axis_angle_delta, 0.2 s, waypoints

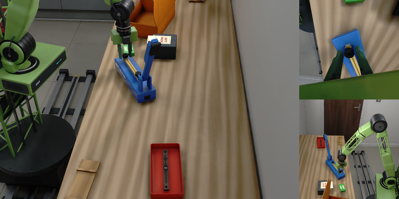R 605 65 75, -1 0 -100, 79 61 0, 35. Base. Camera 1272 -1378 1088, -28 73 -62, 94 35 -2

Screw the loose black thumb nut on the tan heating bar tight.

position: 0.0 0.0 0.0; rotation: 0.00 0.00 1.00 3.5
base: 0.0 0.0 0.0
